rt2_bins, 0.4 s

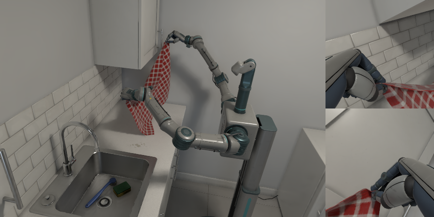R 556 -477 1528, 84 -14 -53, 52 -8 85, 0, tips 17 42 123, 25 48 119, 7 49 124, -8 28 65, -17 31 56. L 719 -46 1243, 25 -54 -81, -88 22 -42, 0, tips 14 -40 123, 18 -51 120, 6 -50 124, -8 -29 64, -17 -31 56. Camera 317 1232 1881, 12 -88 -47, -98 -17 5

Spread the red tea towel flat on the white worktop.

0 145 86 84 128 136 109 255 128 128 128 128 128 128 128 128 128 128 128 128 128 128 128 139 148 191 147 79 127 254 128 128 128 128 128 128 128 128 128 128 128 128 128 128 128
